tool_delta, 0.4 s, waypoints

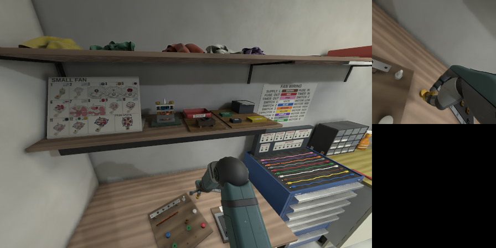R 86 785 614, 0 100 0, -11 0 99, 1, tips 15 35 124, 16 59 125, 7 44 66. Base. Camera 872, 0 39 92, 100 0 0

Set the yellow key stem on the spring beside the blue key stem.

R414564488498500515499t500506498i500495498m500501498 B500500500
